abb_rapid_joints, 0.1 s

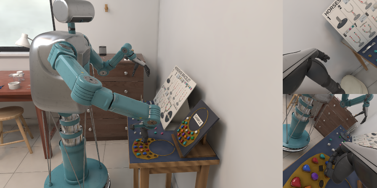R joints 70 61 -88 71 125 -66 -100, 448 -366 5, 0 0 -100, -6 100 0, 0, tips 17 39 105, 19 54 106, 6 43 74. L joints 30 34 -10 126 30 -101 27, 479 279 157, 0 0 -100, -100 0 0, 96, tips 15 12 123, 21 -106 124, 4 -106 125. Torso joints 300. Base. Camera 360 -1212 581, 8 93 -36, 100 -8 2
T_ROB_R: MoveAbsJ [70.0,61.1,-87.9,71.2,125.1,-65.9,-99.8], vmax, fine, tool0;
T_ROB_R: g_MoveTo 0.0;
T_ROB_R: Set_thumb [17.4,39.1,105.0];
T_ROB_R: Set_index [19.0,54.3,106.2];
T_ROB_R: Set_middle [6.4,43.4,74.2];
T_ROB_L: MoveAbsJ [29.7,34.2,-9.6,125.9,30.1,-100.9,26.7], vmax, fine, tool0;
T_ROB_L: g_MoveTo 96.0;
T_ROB_L: Set_thumb [15.1,12.0,123.1];
T_ROB_L: Set_index [21.2,-105.6,124.3];
T_ROB_L: Set_middle [4.1,-106.2,125.3];
Set_torso [300.0];
Set_base [0.0,0.0,0.0];

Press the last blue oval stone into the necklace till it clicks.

T_ROB_R: MoveAbsJ [72.5,61.9,-90.3,72.6,126.0,-65.6,-99.2], vmax, fine, tool0;
T_ROB_R: g_MoveTo 13.4;
T_ROB_R: Set_thumb [17.9,27.4,107.9];
T_ROB_R: Set_index [16.9,68.0,108.0];
T_ROB_R: Set_middle [6.3,43.6,73.6];
T_ROB_L: MoveAbsJ [29.9,34.3,-9.6,126.0,30.3,-101.1,26.8], vmax, fine, tool0;
